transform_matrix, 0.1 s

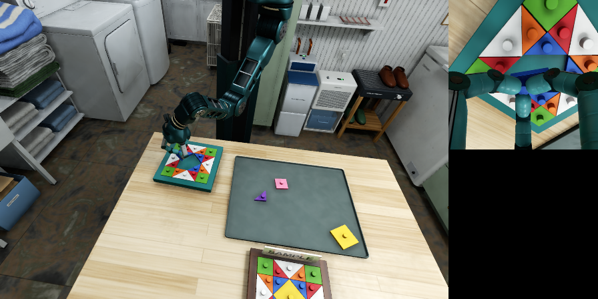R 247 -505 76, 0 0 -100, 46 89 0, 8, tips 0 -12 136, 11 6 136, -12 7 136. Base. Camera 835 -667 732, -58 36 -73, 50 87 4
matrix: -0.890 0.456 -0.004 0.247 0.456 0.890 -0.001 -0.505 0.003 -0.003 -1.000 0.076; gripper: 0.008; thumb: 0.000 -0.012 0.136; index: 0.011 0.006 0.136; middle: -0.012 0.007 0.136
base: 0.000 0.000 0.000

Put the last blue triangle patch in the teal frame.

matrix: -0.904 0.427 -0.003 0.248 0.427 0.904 -0.001 -0.506 0.002 -0.002 -1.000 0.076; gripper: 0.000; thumb: 0.000 0.000 0.127; index: -0.007 -0.003 0.120; middle: 0.006 -0.003 0.121
